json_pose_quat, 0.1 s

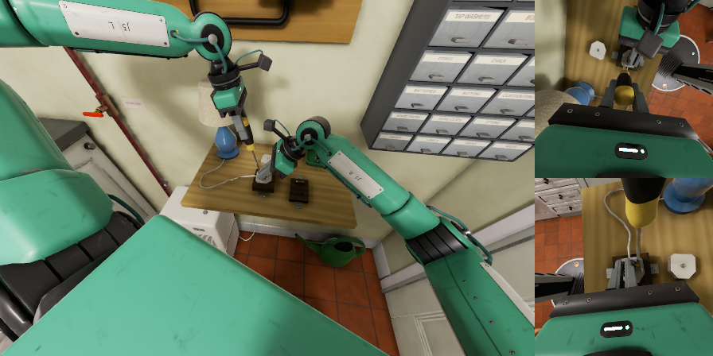R 452 244 919, -25 58 -78, 92 40 1, 5. L 458 298 1056, 9 -20 -98, -90 -43 1, 28. Camera 122 41 1332, 58 32 -75, 49 -87 0
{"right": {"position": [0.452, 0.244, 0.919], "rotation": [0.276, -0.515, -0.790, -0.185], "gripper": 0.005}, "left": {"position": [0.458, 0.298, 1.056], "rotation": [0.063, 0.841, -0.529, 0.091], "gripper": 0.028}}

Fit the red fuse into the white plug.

{"right": {"position": [0.453, 0.242, 0.914], "rotation": [0.284, -0.513, -0.788, -0.189], "gripper": 0.000}, "left": {"position": [0.458, 0.299, 1.052], "rotation": [0.062, 0.842, -0.529, 0.087], "gripper": 0.000}}
